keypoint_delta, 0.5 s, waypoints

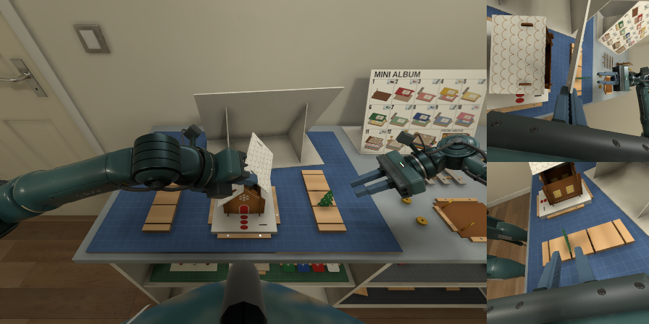R 298 403 333, -81 59 0, 5 6 100, 24. L 15 323 290, 65 64 40, 75 -64 -19, 2. Base. Head 0 43. Camera 501, 0 68 73, 100 0 0

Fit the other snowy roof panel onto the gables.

R480526502504504494499501494 L524550487487497522495493514 B500500500 E501500
